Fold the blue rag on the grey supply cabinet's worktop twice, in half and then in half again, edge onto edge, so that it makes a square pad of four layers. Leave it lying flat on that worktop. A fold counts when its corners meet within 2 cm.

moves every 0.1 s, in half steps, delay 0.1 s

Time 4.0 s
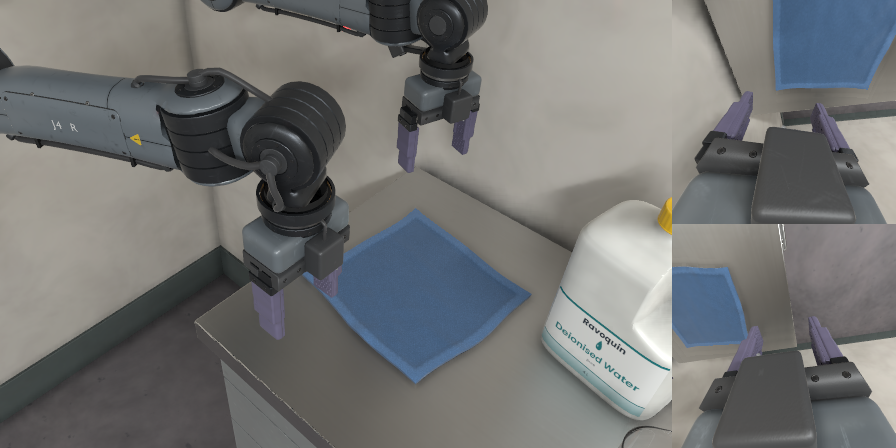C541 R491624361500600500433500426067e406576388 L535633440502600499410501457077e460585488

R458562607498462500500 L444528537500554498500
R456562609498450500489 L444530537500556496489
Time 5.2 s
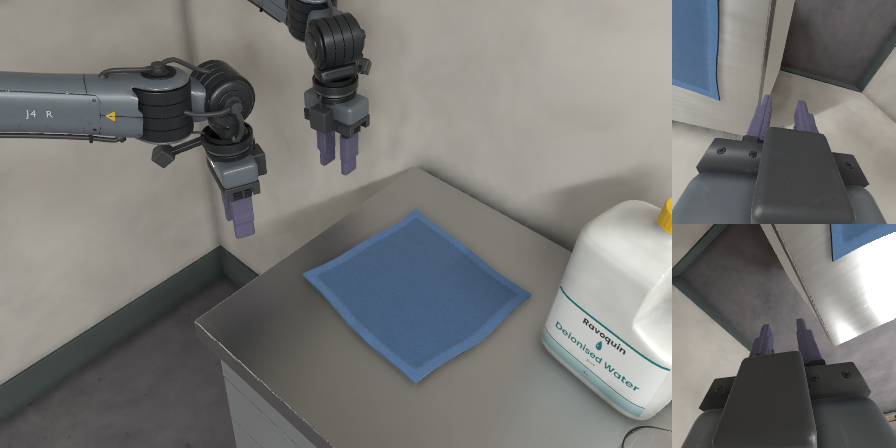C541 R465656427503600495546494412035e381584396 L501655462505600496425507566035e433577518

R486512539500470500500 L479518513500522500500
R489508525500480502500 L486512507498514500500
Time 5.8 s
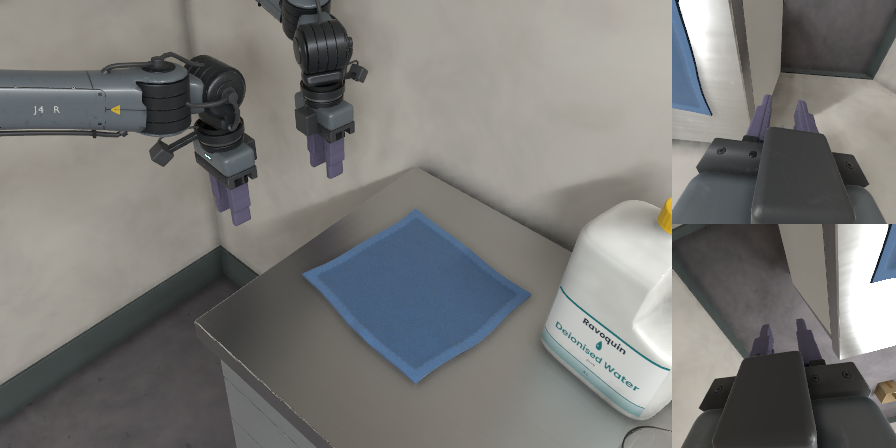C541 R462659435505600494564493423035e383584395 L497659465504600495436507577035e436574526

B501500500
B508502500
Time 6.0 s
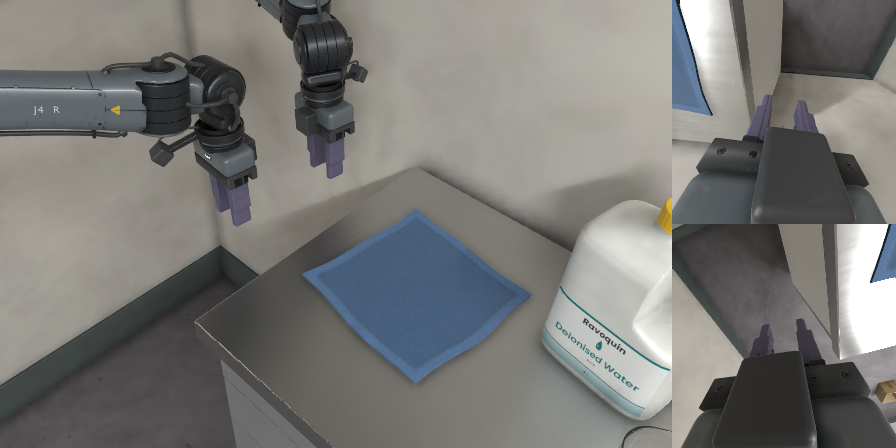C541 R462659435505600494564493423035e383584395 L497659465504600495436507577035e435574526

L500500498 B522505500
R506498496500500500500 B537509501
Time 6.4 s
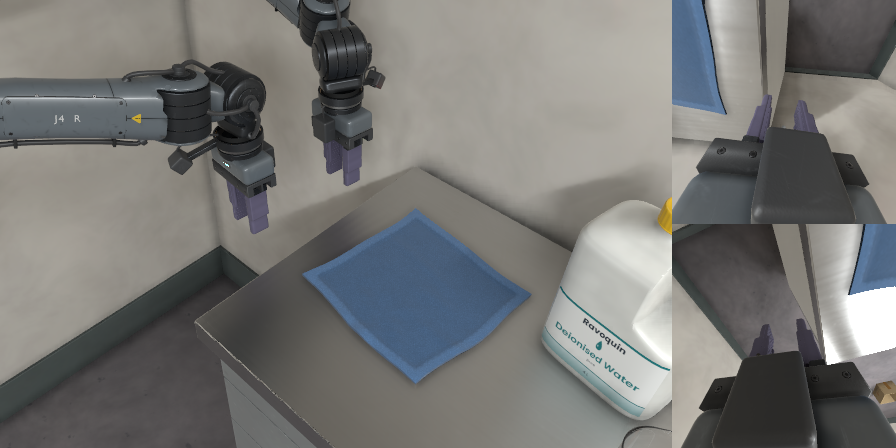C541 R472659429505600495564493423035e390584391 L507659459504600495436507577035e443574522

B553512501
B547511501
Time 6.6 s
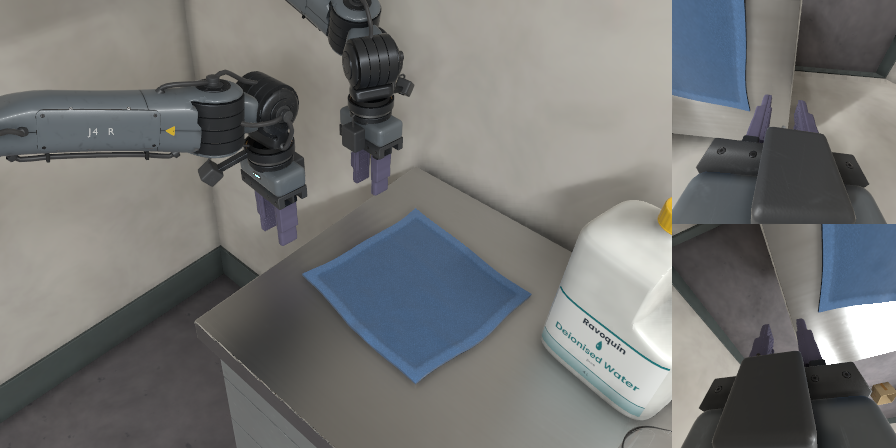C541 R483658423505600495564493423035e401584385 L518658453505600495436507577035e454574516

B537509500
B522505500
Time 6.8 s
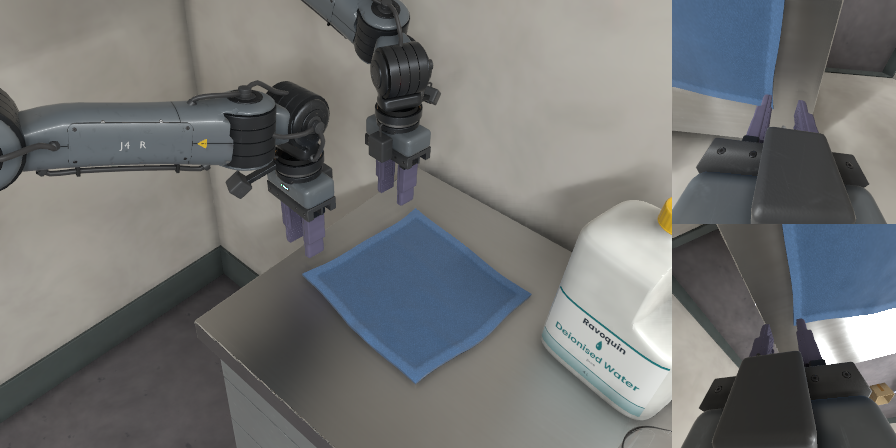C541 R492658418505600494564493423035e411584379 L527658447505600495436507576035e463574510

hold
hold
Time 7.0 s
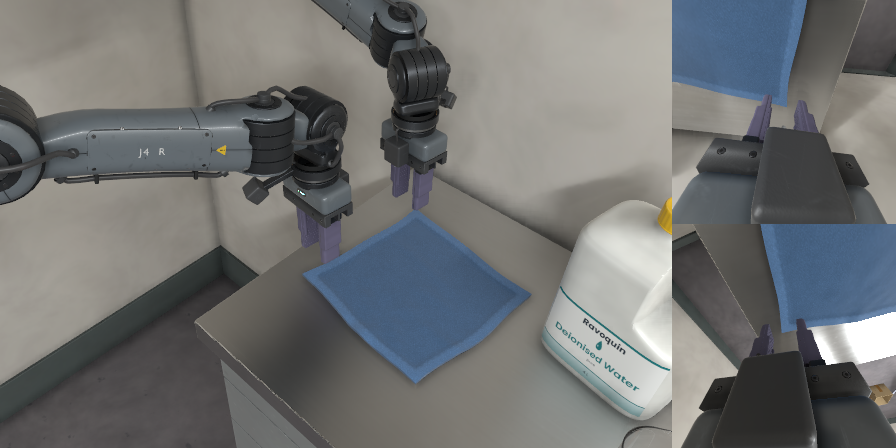C541 R496658416505600495564493423035e416584376 L531658445505600495436507576035e468574507

hold
hold
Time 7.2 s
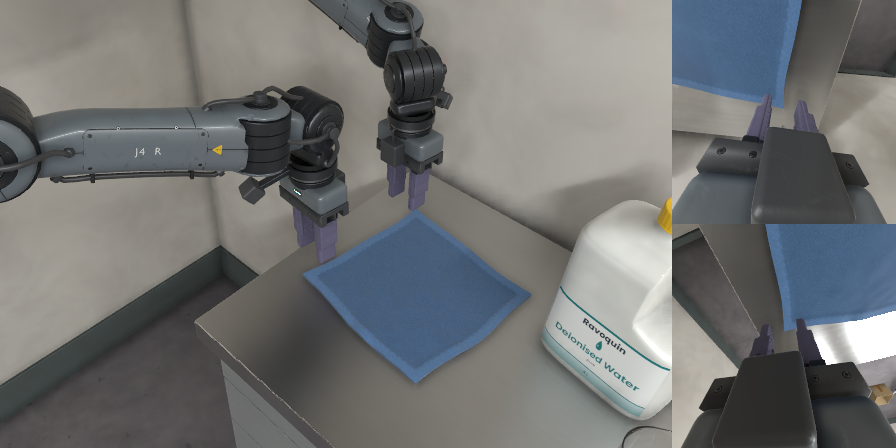C541 R494659417504600495564493424035e416584376 L529659446504600495436506576035e468574507

hold
hold
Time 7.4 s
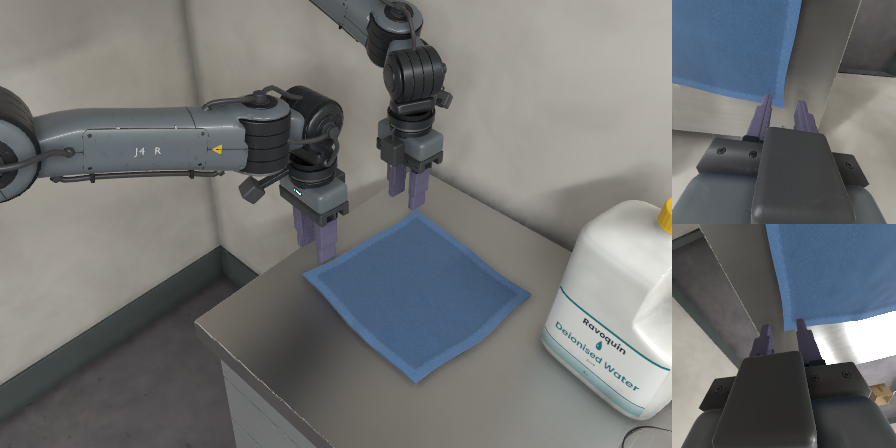C541 R495658416505600495564493423035e415584377 L530658446504600495436507576035e468574507

R504518498 L504518498
R510536493 L510536493
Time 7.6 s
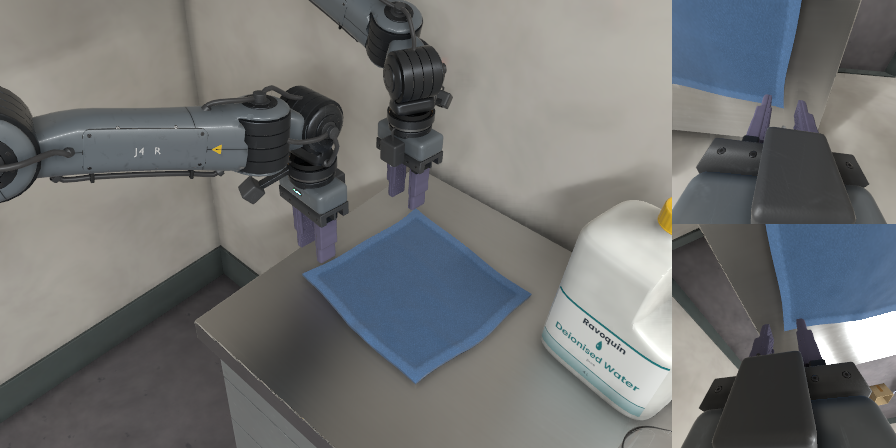C541 R494659417505600495564493423035e415584377 L530659446504600495436507576035e468574507

R510536493 L510536495
R504530498 L502530498
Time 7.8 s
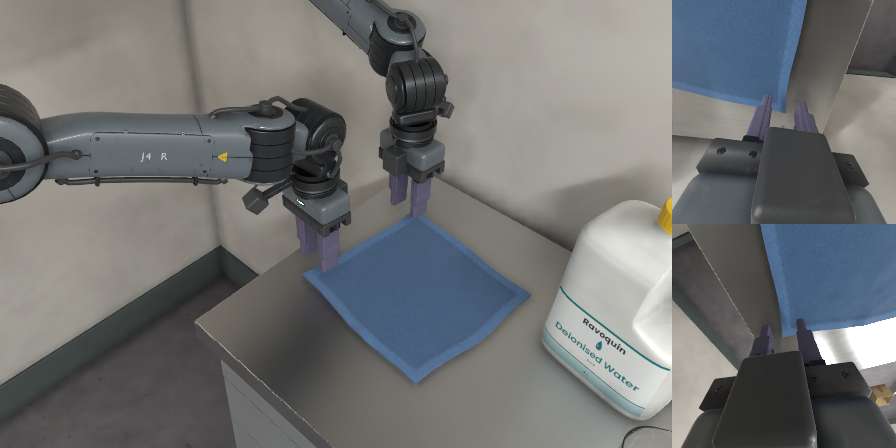C541 R496664415504600494564493423035e417584376 L531663445504600495436507577035e471575508

R498524502 L500524500
R500518500 L500518500
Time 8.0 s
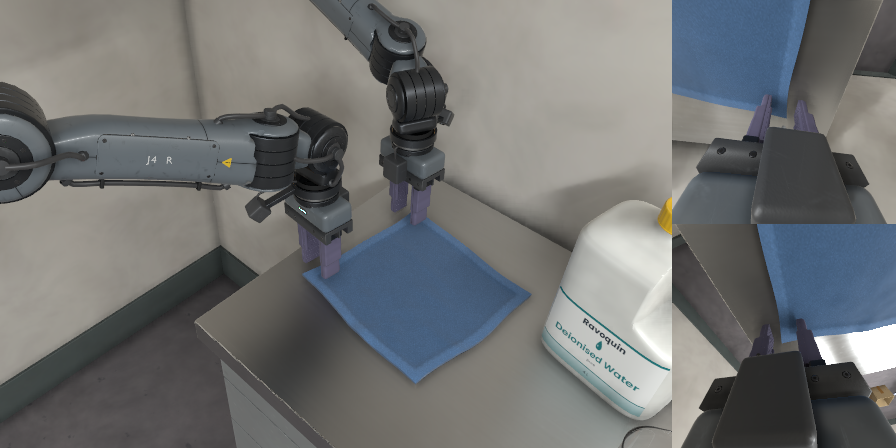C541 R496667416504600495564493424035e419583376 L531667445504600495436506577035e474575508

hold
R500502500
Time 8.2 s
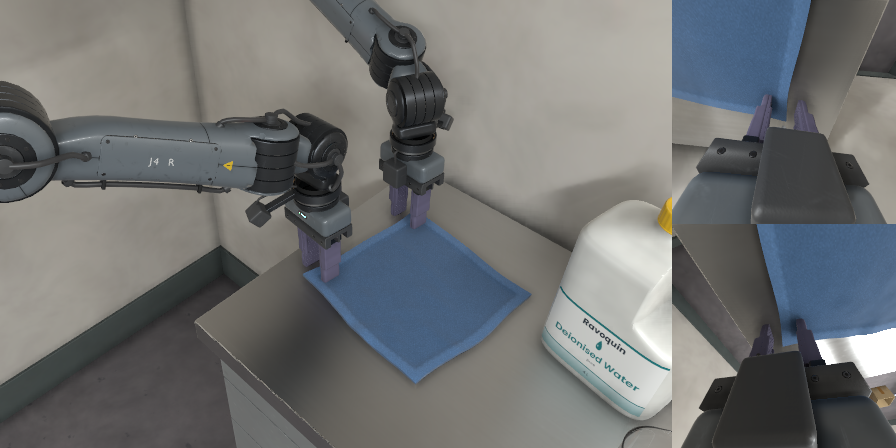C541 R496668416504600495564493423035e420583377 L531668445504600495436507576034e475575508

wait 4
L498502500
hold
hold
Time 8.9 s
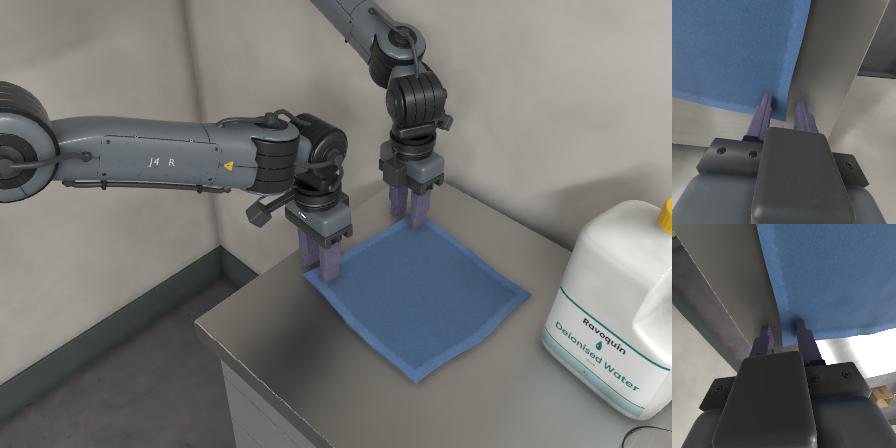C541 R496668416505600495564493423035e420583376 L531668445505600495436507576035e475575508

R498504500 L498504502
R498506500 L498506502
L498506500
R498506500
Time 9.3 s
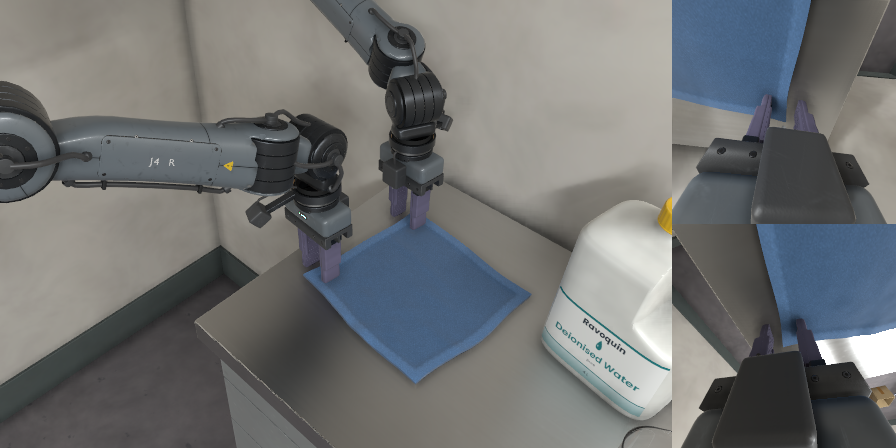C541 R496668416505600495564493424035e420583376 L531668445505600495436507577035e475575508

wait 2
R502506498500500500492 L500504498500500500492
R504504494500500500484 L504504494500500500485
R506504492 L506504492
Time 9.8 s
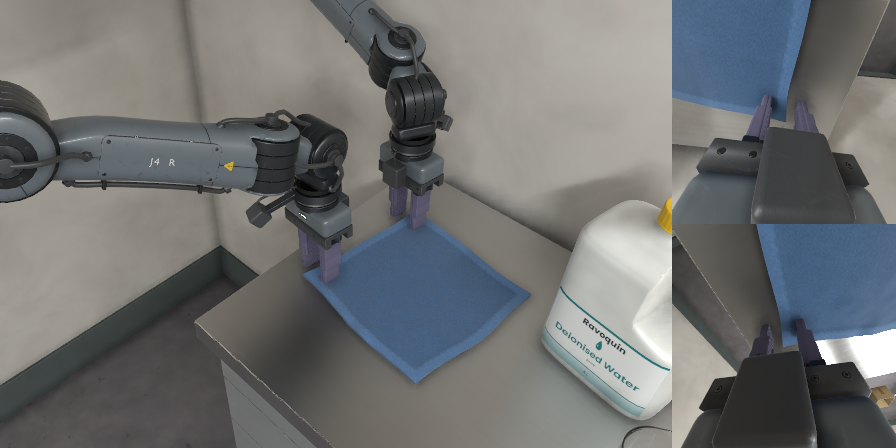C541 R496668416504600495564493424036e420583377 L531668445505600495436507577035e475575508

R509504487500500500476 L507504490500500500476
R509504487 L506504492500500500500
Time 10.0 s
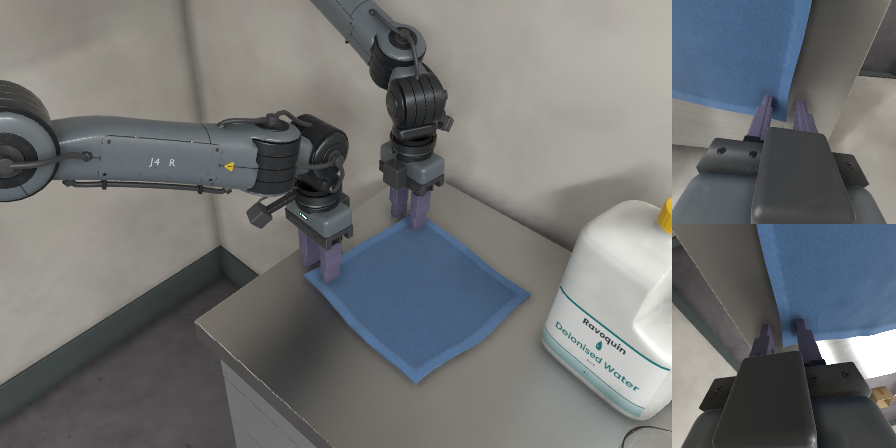C541 R496668415504600495564493424035e420583377 L532668444505600495436507577026e475576508

R504504494500500500477 L502506498500500500494
R498506498 L502504498500500500495
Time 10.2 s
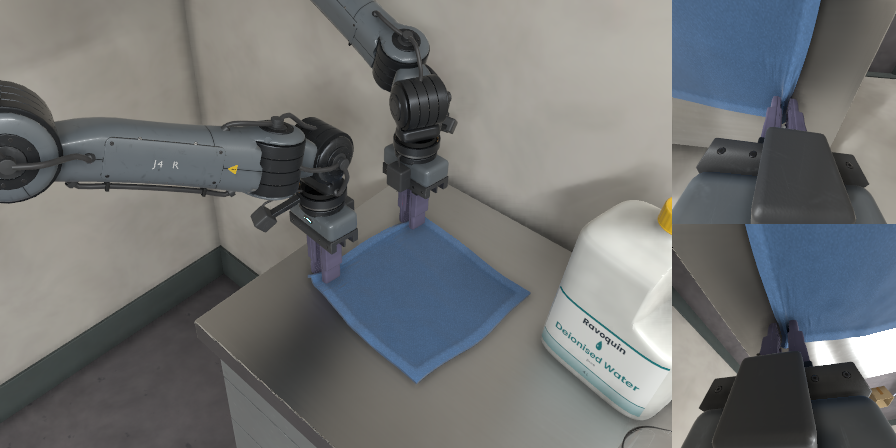C541 R498668413505600495564493424012e421583376 L533668443505600495436507577011e476576507

R500502496 L502500498
R503482490 L508480492502500502500
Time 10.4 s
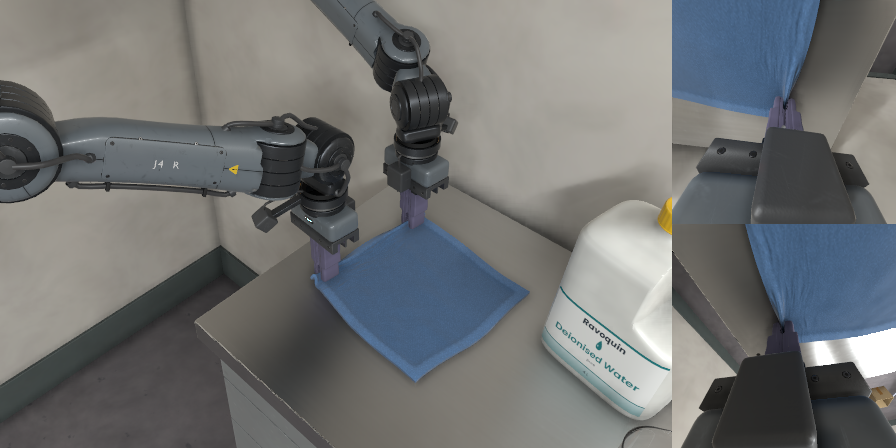C541 R498668413505600495564493424004e421583376 L533668443505600494436508577005e476576507

R511458483502502502500 L515454483
R521440473 L522436471502500502490
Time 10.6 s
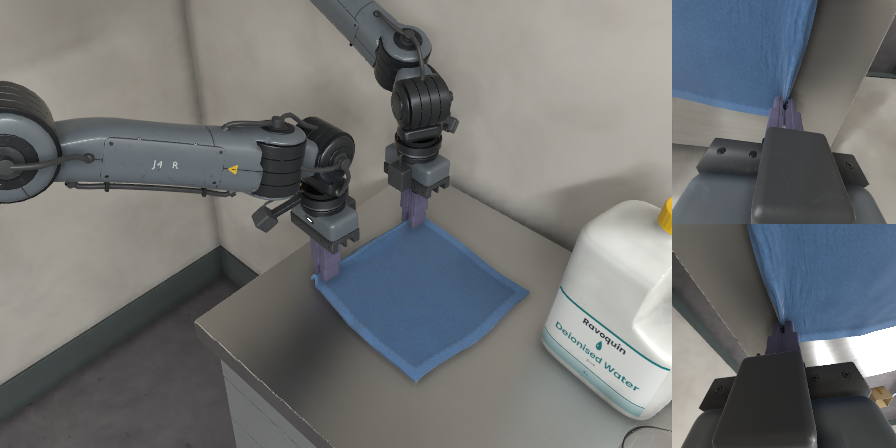C541 R498667413505600495564493424004e420583376 L533666442504600495436507577005e476577505

R528434466502502504500 L530430462504502502500
R534436456504502504500 L537434452504502504500
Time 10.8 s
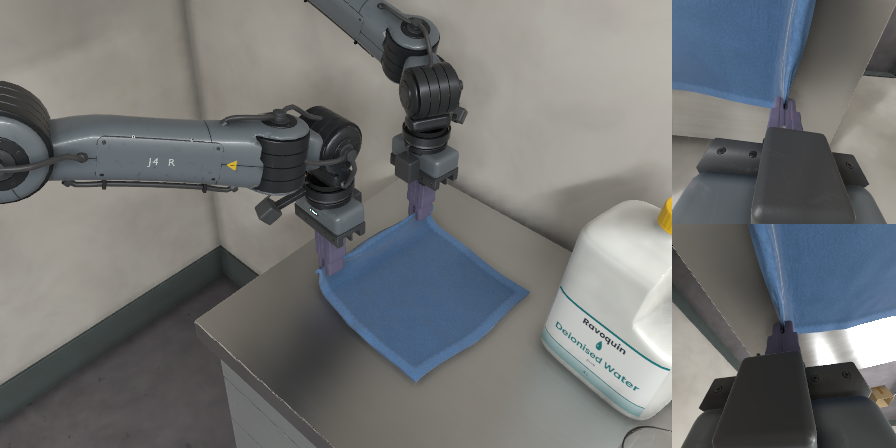C541 R501660410504600496564494423004e419583377 L536660439504600495436506577004e474578501

R541446450504502504500 L543442448504502504500
R541462446504502504500 L545458443506502504500
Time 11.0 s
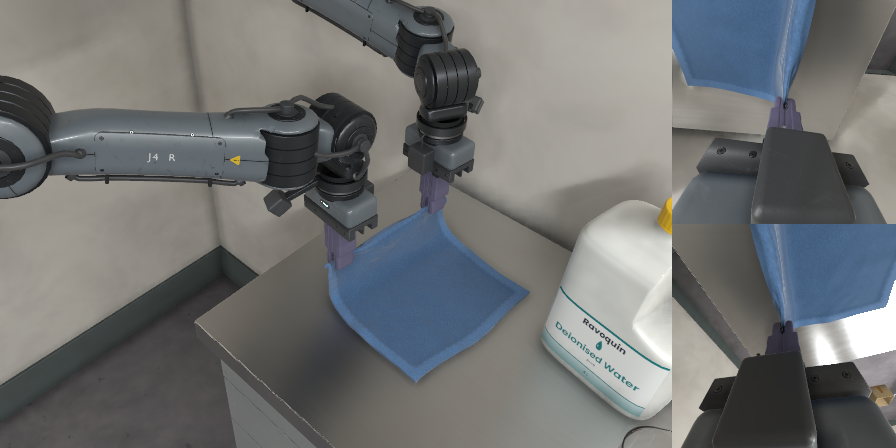C541 R504653405503600497563496423004e419583379 L540652434503600497437504577004e473581491

R541476450504502504500 L545474445506502504500
R532488460502502504500 L536488458
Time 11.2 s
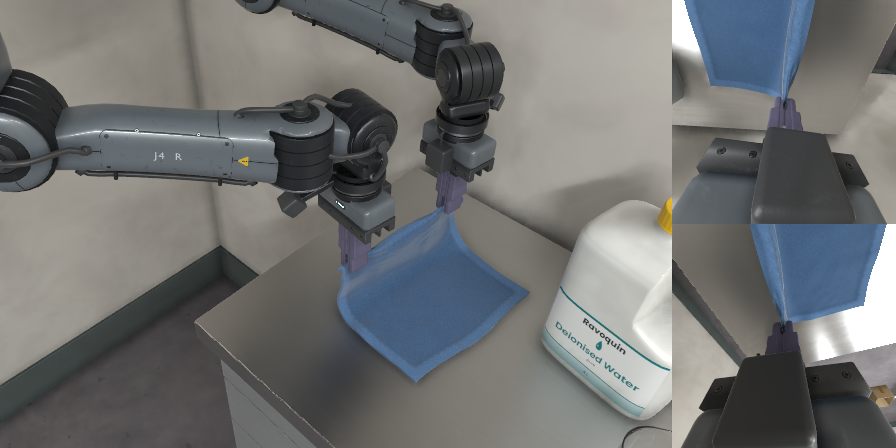C541 R509648399501600499563498422004e422583381 L544647428501600499437502578004e475583481

R521496473500502502500 L522496471
R509500489 L509500487500502500500
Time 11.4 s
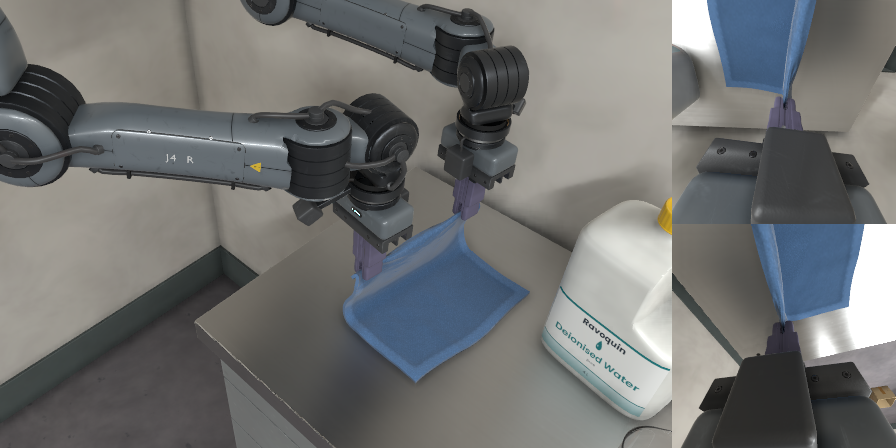C541 R513647394500600500562500422004e425582382 L549645423500600500438500578004e480584476

hold
hold
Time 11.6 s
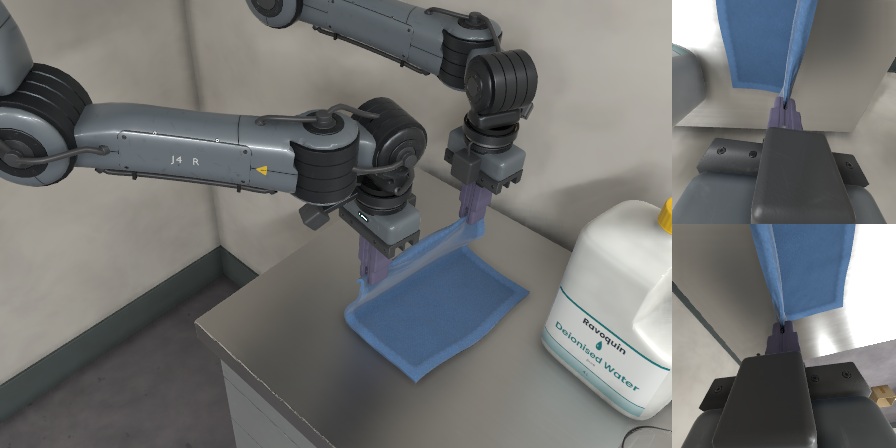C541 R514647393500600500562500421004e427582382 L550645421500600500438500579004e482584475

hold
hold
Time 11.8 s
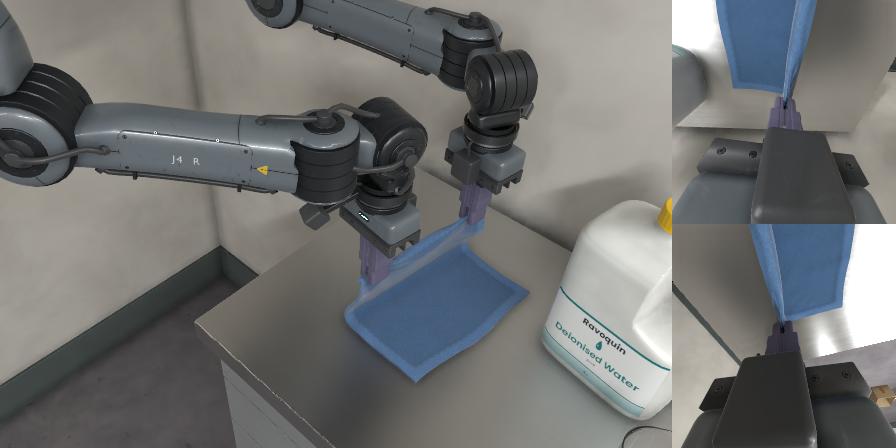C541 R514647393500600500562500421004e427582381 L550645421500600500438500579004e482584475

hold
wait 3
R515510481 L515510481
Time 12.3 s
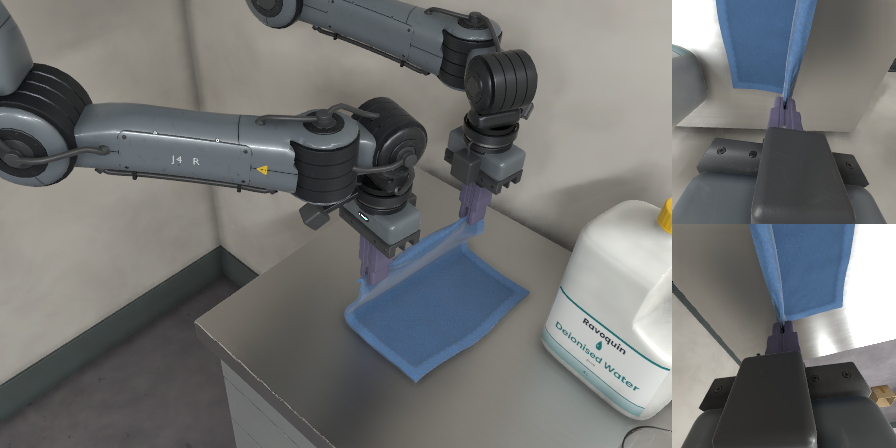C541 R514647393500600500562500421004e427582381 L550645421500600500438501579004e482584475

R528520462500502500500 L530522462
R539528450 L541532450500502500500
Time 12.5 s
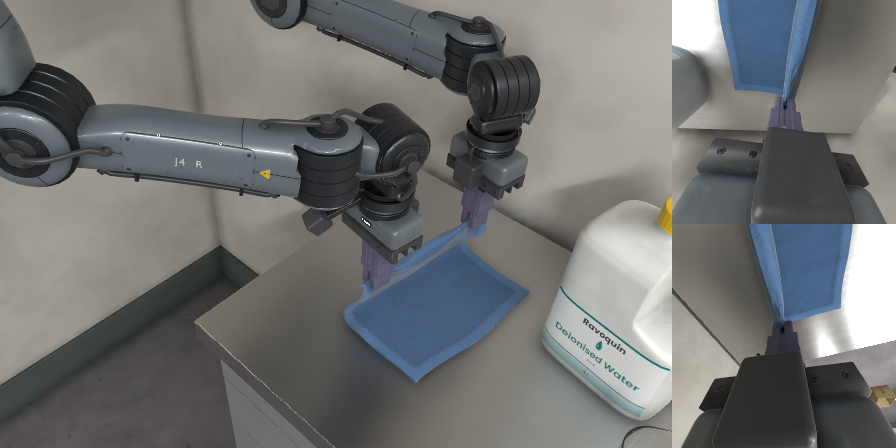C541 R516648391500600500562500421004e428581381 L552647419500600500438500579004e484584474

R538538454502502500500 L537540450
R530546462 L530548460500502500500
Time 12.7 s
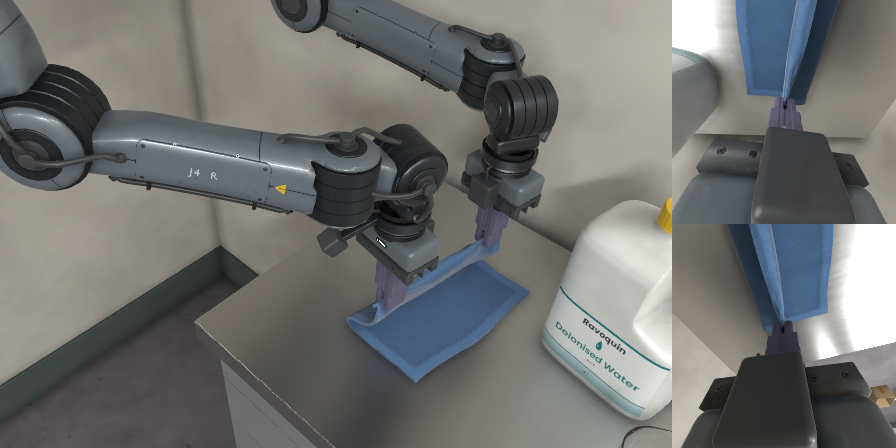C541 R520652385500600500561500421004e432580378 L556651413500600500439500579004e491585472

R523548473500502500500 L524550471
R513548481 L515550481
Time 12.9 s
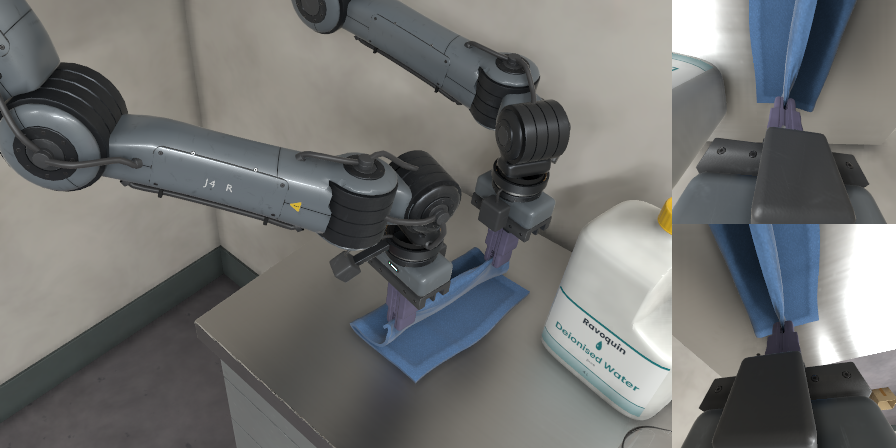C541 R523657381500600500561501420004e437578376 L560656409500600500439500580004e498584471

R507542490500500498532 L509546487500500500532e526496495
R504528496 L504532494
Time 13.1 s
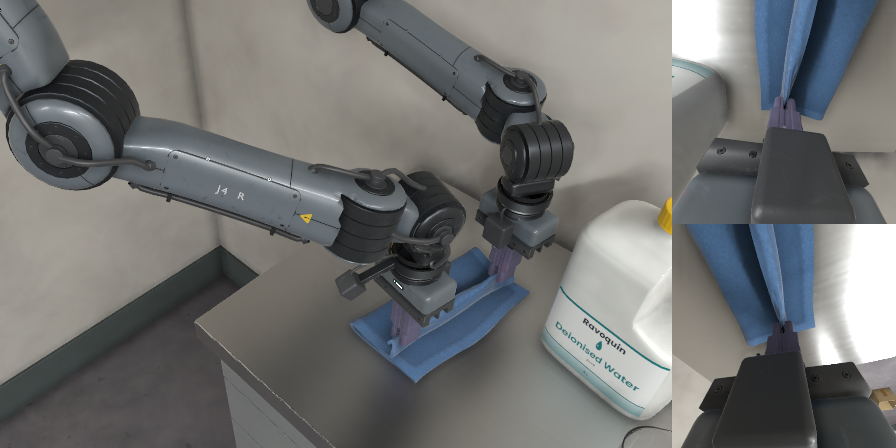C541 R525662379500600500560500420004e441576374 L561662407500600500439500580004e504583470

R500512498500500500540 L500514498500500500540
R500500500500500500540 L500502502500500500540
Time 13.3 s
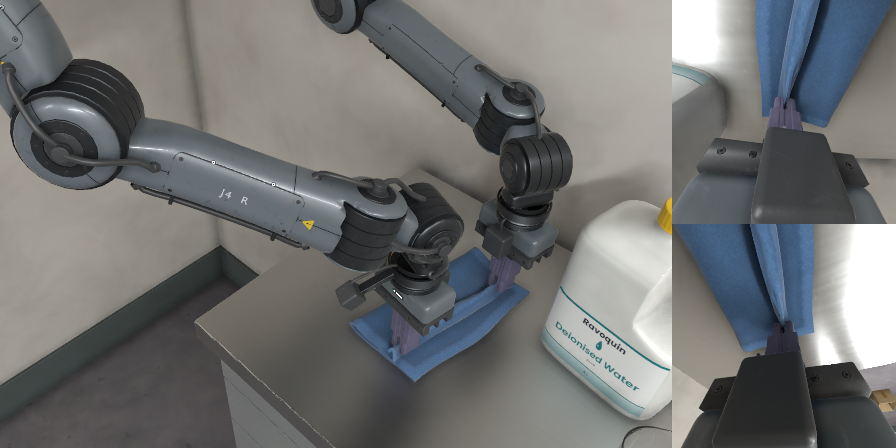C541 R525665379500600500560500420004e442576373 L561665406500600500439500579009e505583469

R500494502500500500540 L500494502500502500540
R500488500500500500536 L500486500500502500528
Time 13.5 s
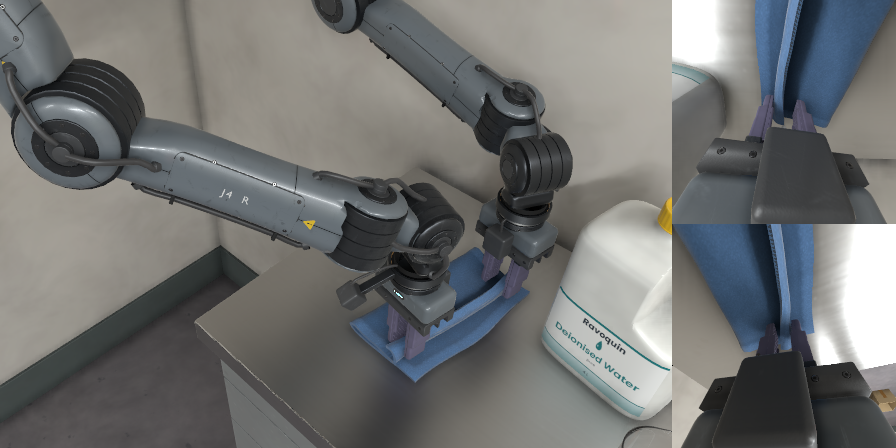C541 R525665379500600500561500420029e442575373 L561665407500600500439500580038e505583470

R502478498 L500478500
R502468498 L500468498
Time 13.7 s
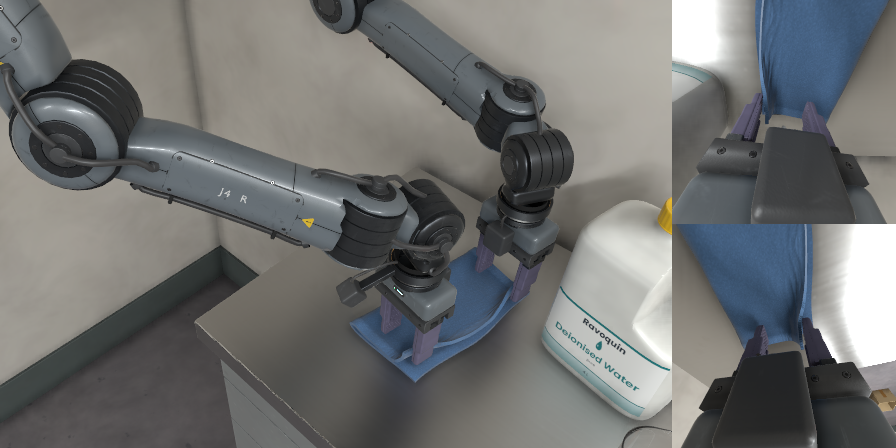C541 R525663379500600500560500420057e442576373 L561663407500600500440500580058e505583470

R498458496 L500460498500494500495
R481454483 L502468502500468502500
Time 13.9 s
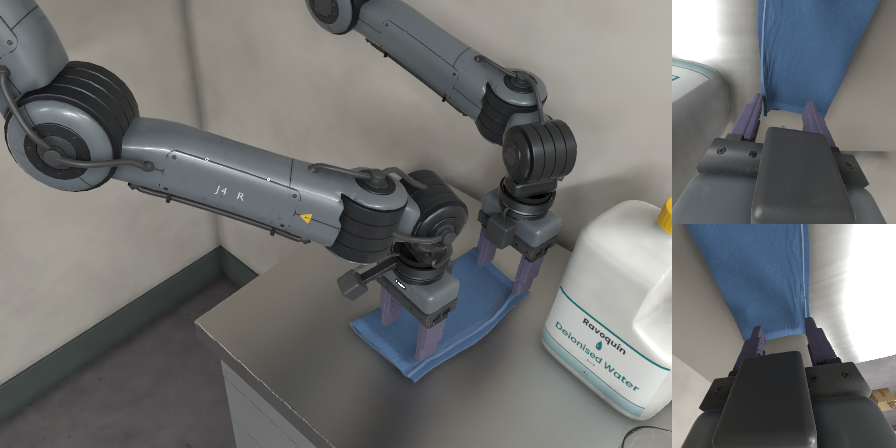C541 R525659379500600500561500420058e441576373 L561659406500600500439500580058e503583469

R458458466 L502482508500440504490
R443458453 L501490510500424506500
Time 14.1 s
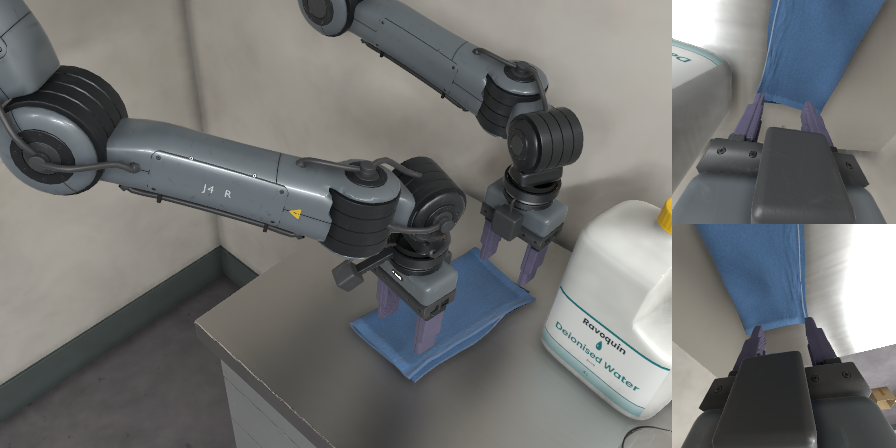C541 R523654376501600500561500420058e437578374 L562656407499600500427499569049e501584468

R437456447 L501492514500416506493
R435458445 L503496514502412506500
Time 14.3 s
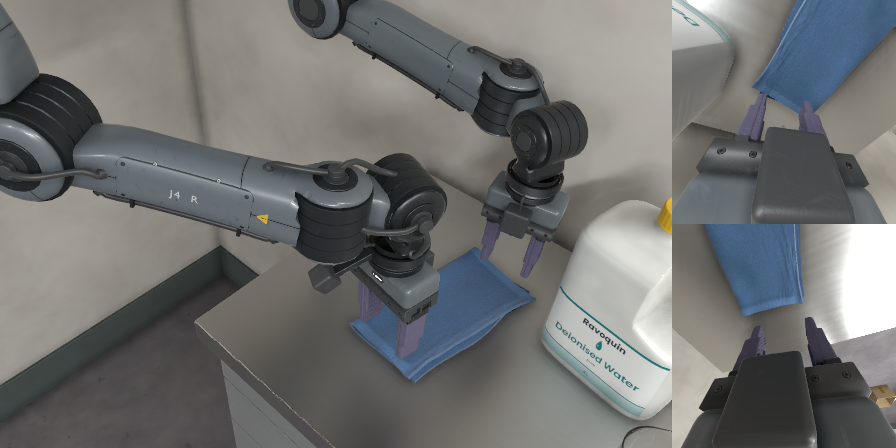C541 R516649371501600500561500420058e430580374 L562655408497600499410497544042e498584467

R431464444 L503500514502412506497
R433470446 L505504512500416506500
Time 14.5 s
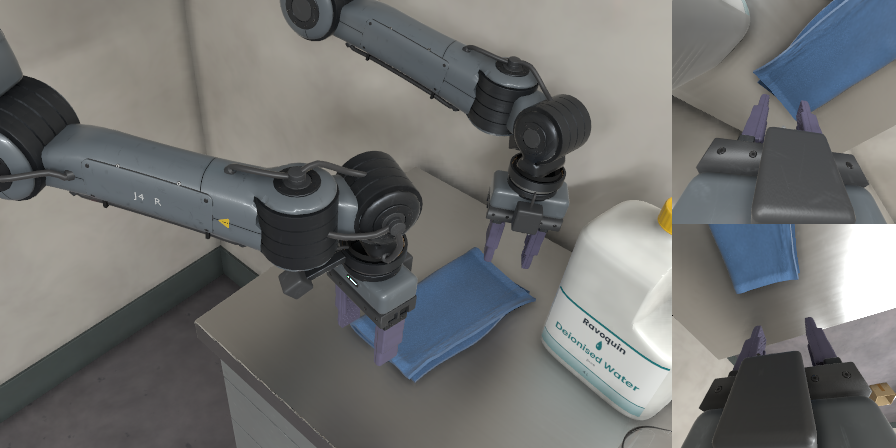C541 R509644365501600500561500420058e424582377 L562654410495600498401495511038e495584465

R437478447 L503506512500420506500
R443484453 L505510512502426506500
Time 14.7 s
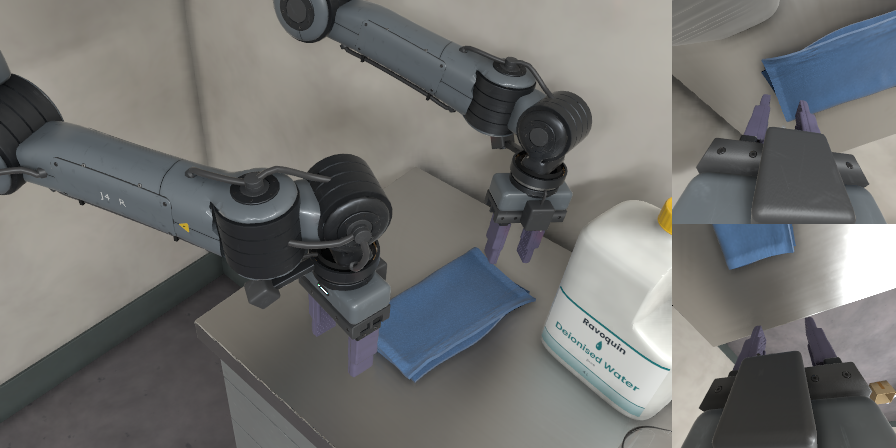C541 R501641359501600500560500420058e418584380 L563655411493600496402492480038e493584464

R452488461 L505512510502436504500
R464494470 L502510508500452502500
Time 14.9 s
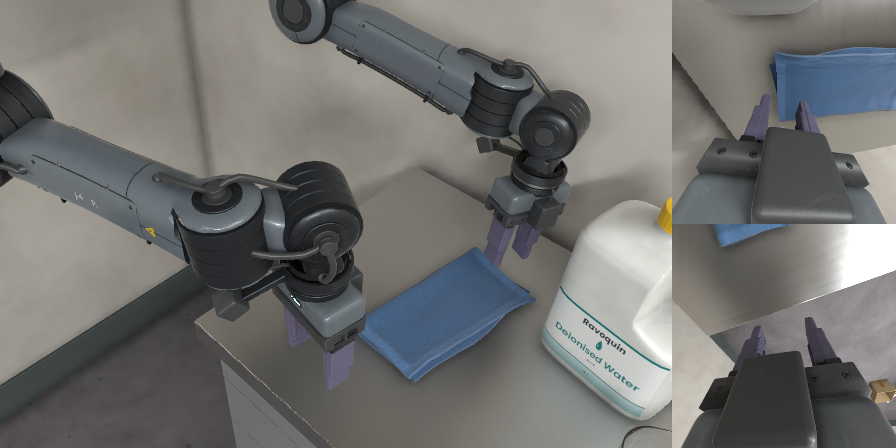C541 R495639354501600500561500420058e415584383 L563656412492600495412490454038e492584462

R475498479 L500506506500468502500
R487498489 L500502502500484502500
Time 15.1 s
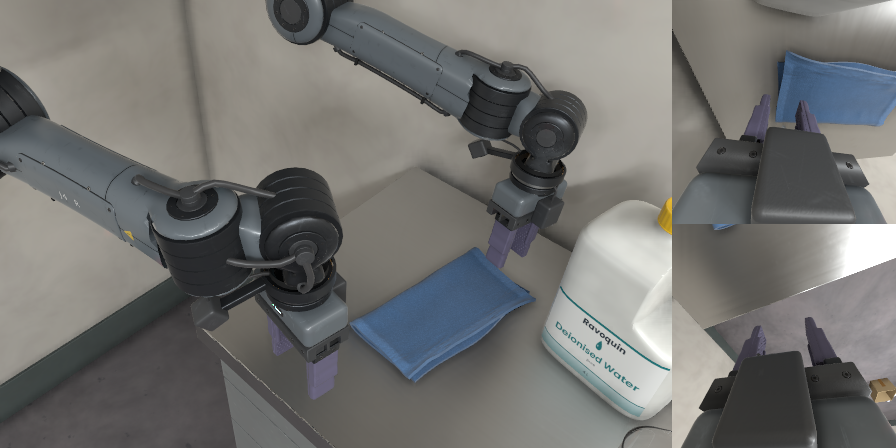C541 R492639351501600500561500420058e413584385 L563657413492599493421490440038e491584461

L502500500500494500500
hold
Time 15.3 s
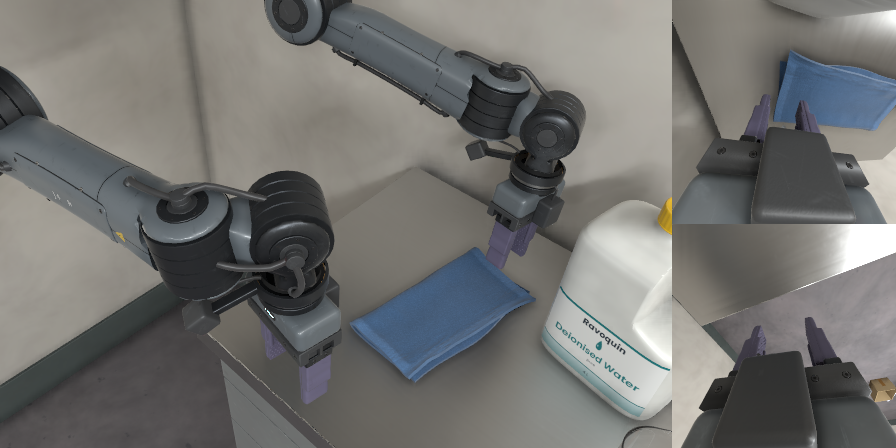C541 R491639350500600500561500420058e412584386 L563657413492599493424489436038e491584461

hold
L507516488504504496490
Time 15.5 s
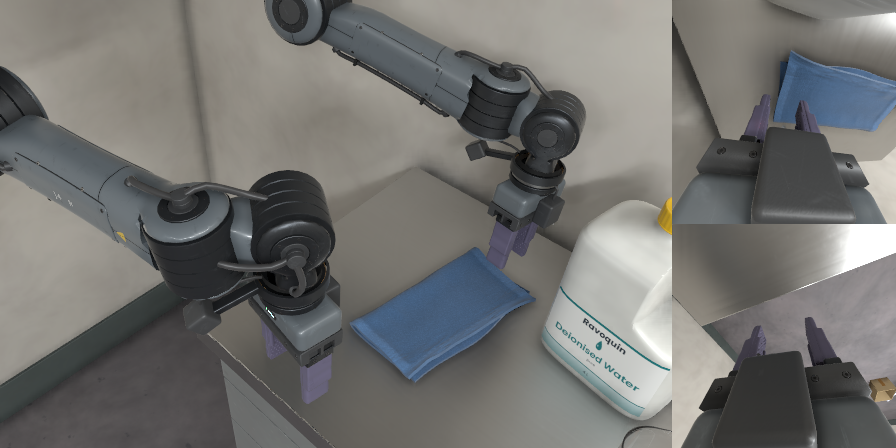C541 R491639350500600500561500420058e412584386 L563657413492599493424489436038e491584461

L515532477508506492500
R500500500 L513536479506504494500
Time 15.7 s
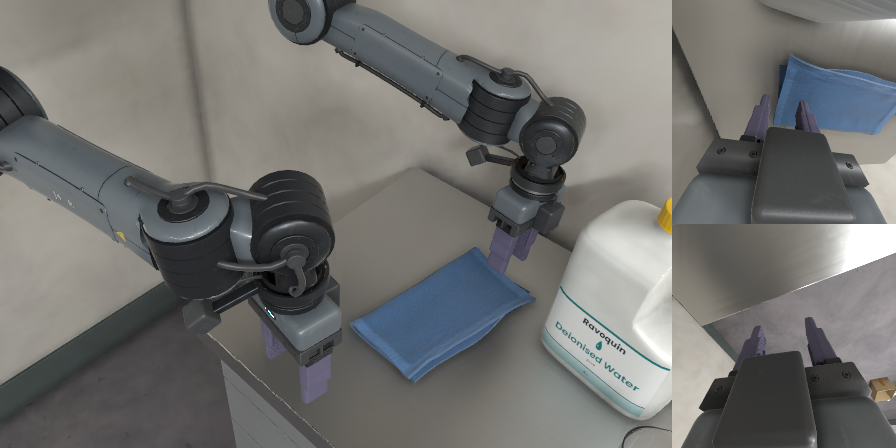C541 R491639350500600500561500420058e412584386 L564660412494600495423492437038e492584461

L505534490
L502528496
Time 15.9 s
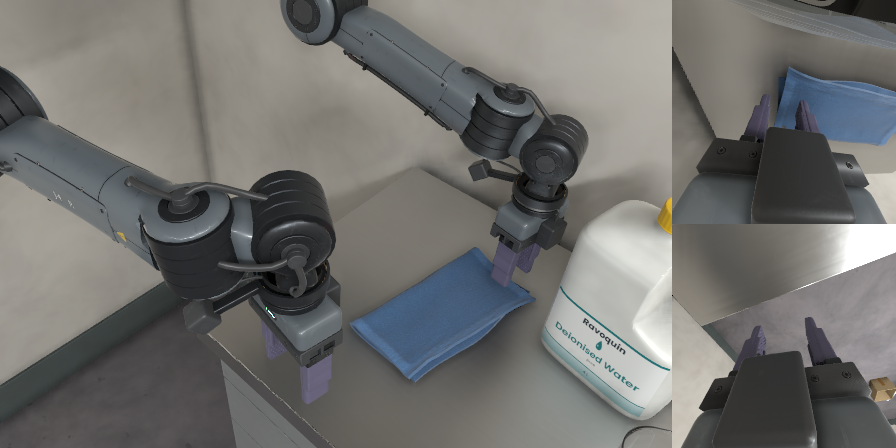C541 R491639350500600500561500420058e412584386 L566664410496600497422495438037e496584461

L500520498498500500492
L498510498
